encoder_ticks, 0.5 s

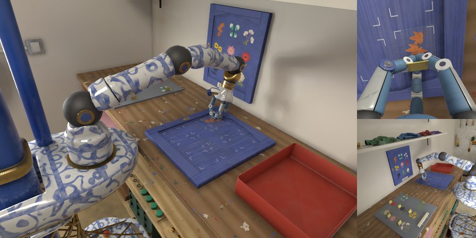R joints 9 65 18 46 -12 86 -49, 639 12 31, -27 4 -96, 59 79 -13, 0, tips 0 -6 145, 7 1 145, -5 4 146. Torso joints 494. Base. Camera -54 -631 593, 50 68 -53, 81 -58 3
2146,2785,2247,2568,1913,3030,1493,0,0,-6,145,7,1,145,-5,4,146,494,0,0,2048

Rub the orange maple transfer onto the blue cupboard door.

2149,2770,2248,2588,1914,3024,1494,22,0,12,134,-19,-11,125,20,-11,125,494,0,0,2048
